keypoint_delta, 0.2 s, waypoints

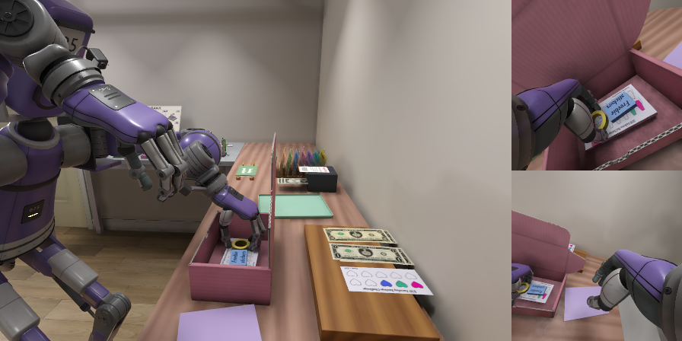R -133 124 357, 12 97 19, 94 -5 -34, 30, tips 15 25 124, 21 69 125, 4 69 125, -12 70 122. L -34 349 566, 0 100 0, -100 0 10, 39, tips 14 -18 125, 21 -70 125, 4 -72 126, -13 -66 122. Base. Camera 1170, 0 29 96, 100 0 0

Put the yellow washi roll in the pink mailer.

R500501500496500501504500498t500500500m500500500r500500500 L500501500488500501513500499t501507500i500490500m500492500r500490500 B500500500
